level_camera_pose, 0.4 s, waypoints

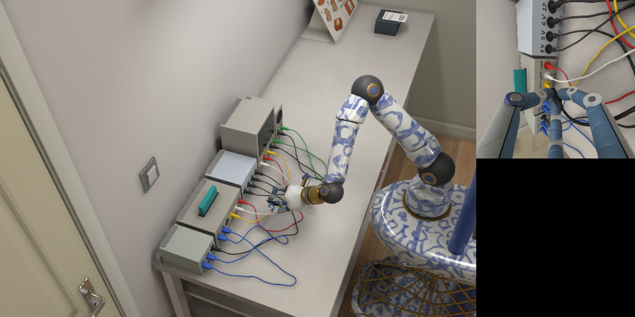R 14 1352 1117, -71 60 37, 32 75 -58, 8, tips 0 -13 145, 10 6 145, -9 6 145. Base. Camera 2287, -6 71 70, 100 8 0
R503838529429560537532575442008t500500500i500500500m500500500 B500500500

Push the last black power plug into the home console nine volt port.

R482848520415550519533577446000t500506497i479493487m520494489
